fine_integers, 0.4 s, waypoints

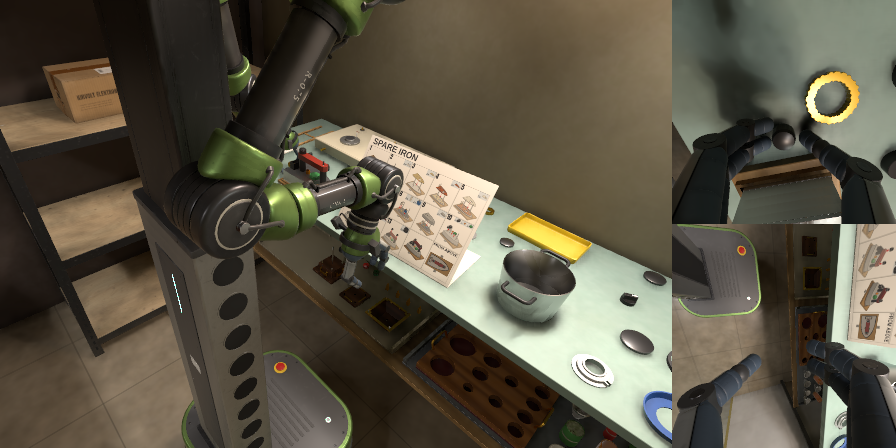R 161 -216 164, 31 1 -95, 95 4 31, 49, tips 0 -34 146, 12 32 147, -12 32 147. L 480 496 16, 0 0 -100, 95 -31 0, 28, tips 0 25 145, 12 -19 145, -12 -21 146. Base. Camera -364 -641 775, 57 58 -59, 73 -68 4
16139,-21643,16394,20135,20951,3271,4926,0,-3392,14581,1152,3244,14669,-1151,3244,14669,48008,49593,1633,25405,18441,62,2798,0,2505,14494,1152,-1945,14544,-1151,-2062,14611,0,0,0

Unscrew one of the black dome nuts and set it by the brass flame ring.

16131,-21634,16403,20133,20947,3287,4953,0,-3419,14585,1152,3282,14674,-1152,3282,14674,47916,49636,2155,25407,18439,75,3595,0,2634,14492,1152,-2459,14596,-1151,-2966,14661,3,-8,0
